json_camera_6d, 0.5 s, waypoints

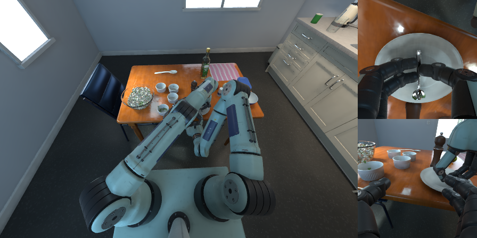R 81 -11 921, -19 -67 72, 98 -16 11, 112, tips 0 -68 176, 15 66 178, -15 66 178. L 180 -90 1030, -6 44 89, -90 36 -23, 0, tips 0 13 159, 15 -8 160, -15 -9 160. Camera 1576, 0 -57 -82
{"right": {"position": [0.081, -0.011, 0.921], "rotation": [-0.040, -0.725, -0.687, 0.981, -0.160, 0.112], "gripper": 0.112, "thumb": [0.000, -0.068, 0.176], "index": [0.015, 0.066, 0.178], "middle": [-0.015, 0.066, 0.178]}, "left": {"position": [0.180, -0.090, 1.030], "rotation": [0.422, 0.822, -0.381, -0.905, 0.356, -0.234], "gripper": 0.000, "thumb": [0.000, 0.013, 0.159], "index": [0.015, -0.008, 0.160], "middle": [-0.015, -0.009, 0.160]}}

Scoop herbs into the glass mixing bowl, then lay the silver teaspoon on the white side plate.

{"right": {"position": [0.081, -0.011, 0.921], "rotation": [-0.039, -0.725, -0.687, 0.982, -0.154, 0.106], "gripper": 0.112, "thumb": [0.000, -0.069, 0.176], "index": [0.015, 0.067, 0.178], "middle": [-0.015, 0.067, 0.178]}, "left": {"position": [0.179, -0.089, 1.034], "rotation": [0.433, 0.814, -0.387, -0.900, 0.368, -0.233], "gripper": 0.000, "thumb": [0.000, 0.010, 0.157], "index": [0.015, -0.005, 0.158], "middle": [-0.015, -0.007, 0.159]}}
